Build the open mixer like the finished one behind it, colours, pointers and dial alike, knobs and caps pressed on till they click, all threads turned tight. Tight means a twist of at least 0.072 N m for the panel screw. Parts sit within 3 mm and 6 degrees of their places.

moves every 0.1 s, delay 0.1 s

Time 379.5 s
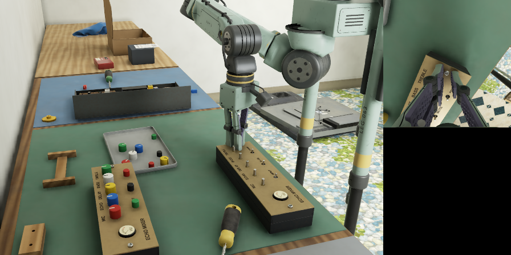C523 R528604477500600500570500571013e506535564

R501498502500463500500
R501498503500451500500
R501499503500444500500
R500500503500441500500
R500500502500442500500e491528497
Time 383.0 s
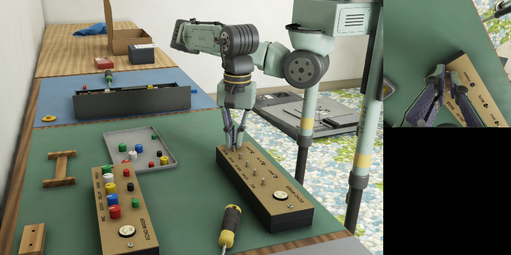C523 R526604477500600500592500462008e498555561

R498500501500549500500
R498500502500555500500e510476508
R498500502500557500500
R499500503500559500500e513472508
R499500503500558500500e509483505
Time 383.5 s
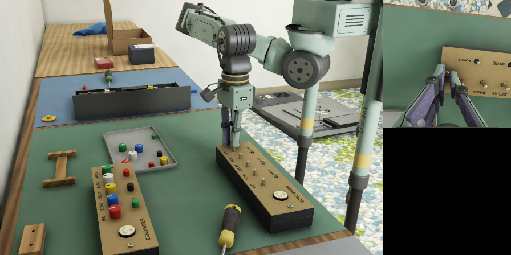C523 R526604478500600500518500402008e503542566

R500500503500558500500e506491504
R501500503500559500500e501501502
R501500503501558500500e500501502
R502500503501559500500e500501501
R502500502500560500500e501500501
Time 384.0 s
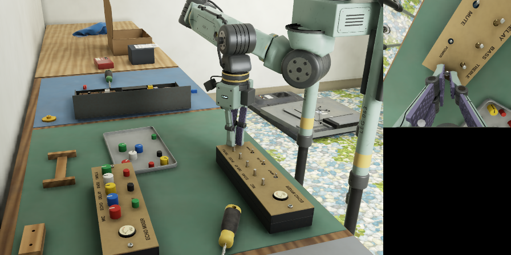C523 R526604479500600500421500438008e505541567

R503500502500558500500e501498501
R503500501500558500500e499502499
R503500501500559500500e501498499
R503500500500558499500e500499498
R503500499500558499500e500498498
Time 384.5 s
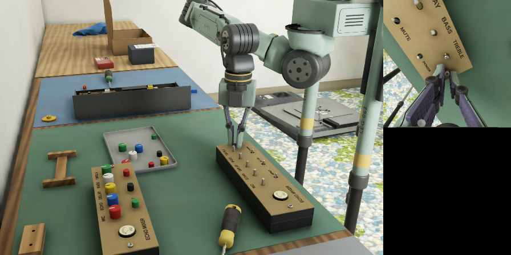C523 R528604479500600500409500541008e505540567

R503500499500558500500e499499497
R503500498500559500500e496505496
R502500498500558499500e498501496
R501500497500558499500e499498496
R501500497500559500500e498500497
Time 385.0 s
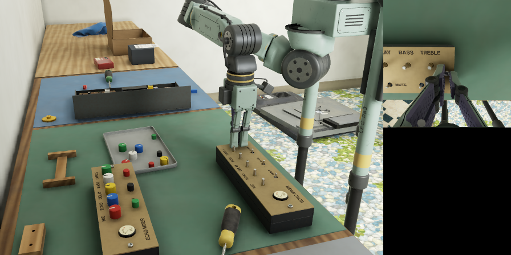C523 R528604478500600500492500600008e504540565

R500500497500560500500e499499497
R500500497500553500500
R500500498500545500500
R500500499499530500500
R500500499499514500500
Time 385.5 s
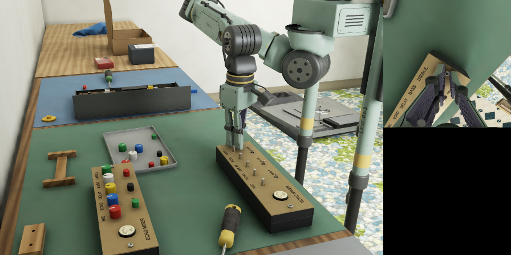C523 R528604477500600500571500570008e506535564

hold
hold
R501500500500500499510
R501500500500500499505
R501500500500499500500
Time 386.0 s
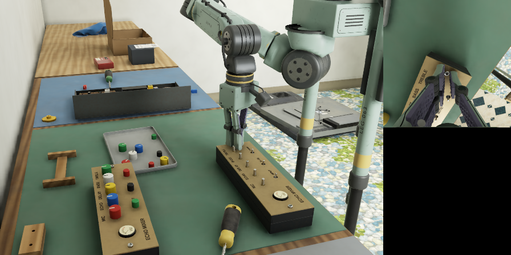C523 R528604477500600500574500568013e506535564

hold
R500500500500497500500
R500499500500485500500
R500498501500471500500
R501498502500457500500
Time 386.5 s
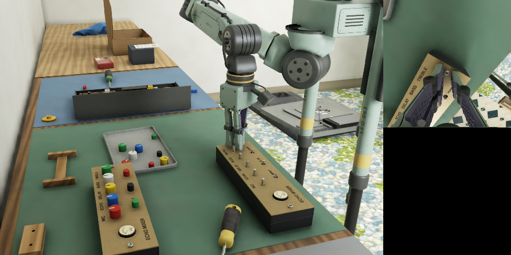C523 R528604477500600500556500583013e504538564

R501499503500448500500e490525500
R501500503500442500500
R500500503500442500500
R499500503500442500500
R498500503501442500500e493524497
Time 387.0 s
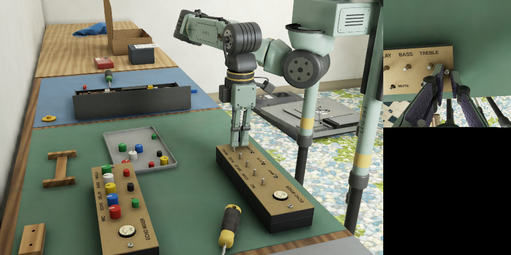C523 R528603479500600499458501591013e499554564

R498500502501441501500e497510499
R498500501500442501500e500503499
R498500501500442500500e502497503
R497500501500441500500e500504502
R496500500500442500500e501499502
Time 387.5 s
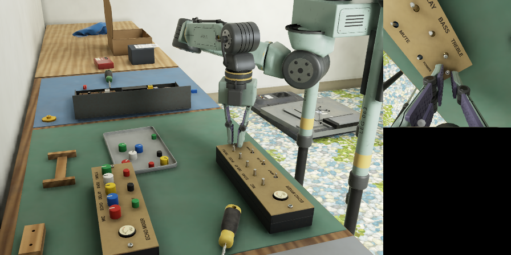C523 R527603480500600500400500506013e499557564

R497500499500441500500e501497500
R497500499500442500500e501496500
R498500498500441500500e499501498
R498500498500441500500e499500498
R498500497500442500500e498502497
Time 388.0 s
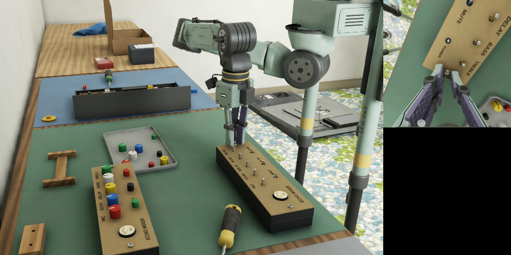C523 R526603479500600500448500415013e498557564

R499500497500441500500e499497497
R500500497500441500500e498500496
R501500497500443500500e498500497
R501500497499442500500e499502496
R501500497500442500500e499497498
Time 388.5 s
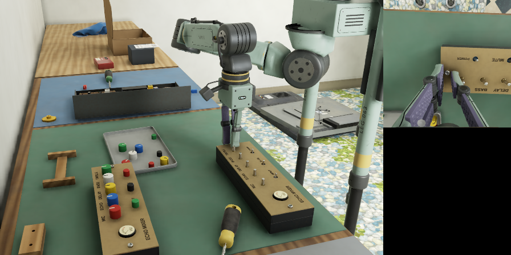C523 R526603477500600500550500413013e498557562

R502500498500442500500e497505495
R503501498500451500500e498502497
R502502499500461500487e500497500
R501502500500478500500
hold
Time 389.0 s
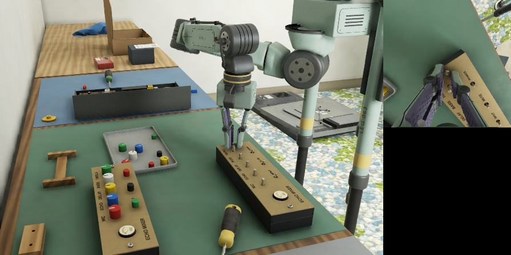C523 R527604477500600500597500474009e497557561

hold
hold
hold
hold
hold
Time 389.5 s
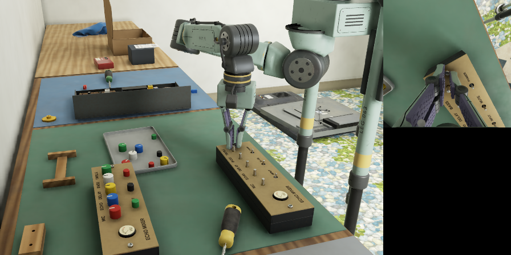C523 R527604477500600500597500475007e497557561

R500500500500502500500
R500500500500514500500e503490502
R499500501500529500500
R498500501500543500500e507481507
R498500502500553500500
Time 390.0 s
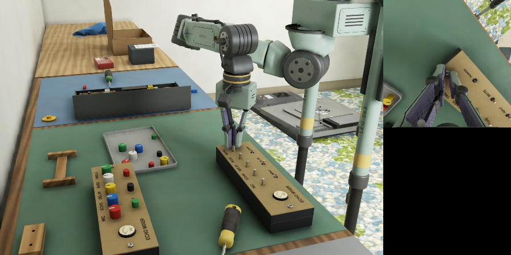C523 R526604477500600500580500440007e499552563

R498500503500558500500e511475508
R499500503500558500500e513472508
R499500503500558500500
R500500503500558500500e506489504
R501500503501558500500e501499502
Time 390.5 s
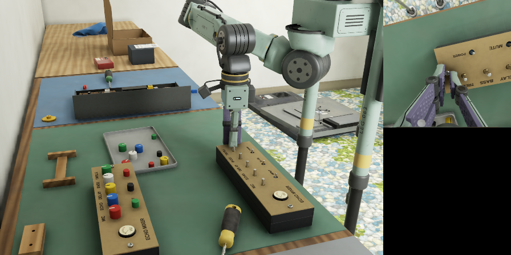C523 R525604478500600500485500401007e504540566

R501500503500558500500e502499502
R502500503500559500500e501501502
R503500502500559500500e501498501
R503500502500559499500e500502500
R503500501500558499500e500501500
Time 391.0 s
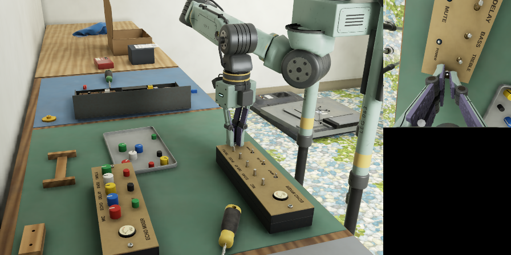C523 R526604480500600500406500466007e505540567

R503500501500559500500e500500499
R504500500500559500500e498503498
R503500499500559499500e499500498
R503500499500558499500e499500497
R503500498500558500500e498500497
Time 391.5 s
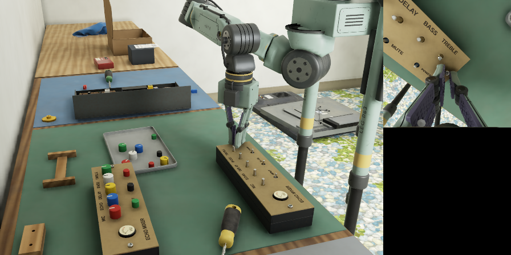C523 R528604479500600500427500568007e504540567

R502500498500558500500e498500497
R502500497500559500500e496503496
R501500497500558500500e498501496
R500500497500558499500e499500497
R500500497500557499500
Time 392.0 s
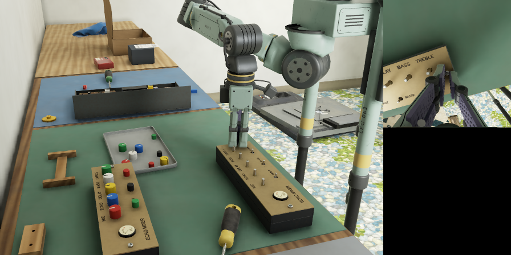C523 R528604478500600500525500597007e503540564

R499500498500548500500
R499500498500539500500e504490500
R500500499500522500500
R500500500500508500500
hold
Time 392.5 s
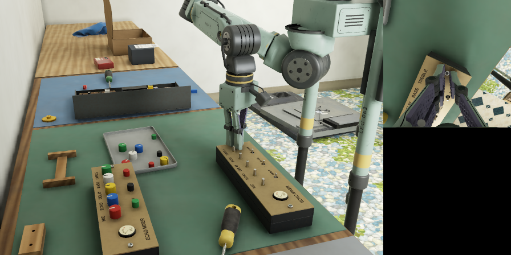C523 R528604477500600500573500568007e505536564

hold
R501500500500500500510
R501500500500500500505
hold
hold
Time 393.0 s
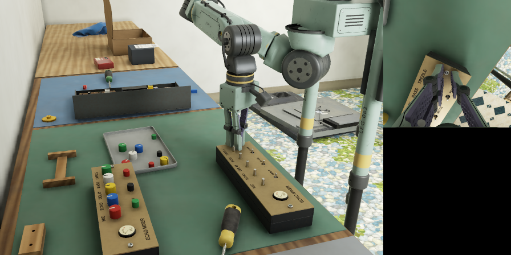C523 R528604477500600500573500568013e505536564

R499500500500497500500
R500499500500485500500
R501498501500470500500
R501498503500456500500
R501499503500446500500
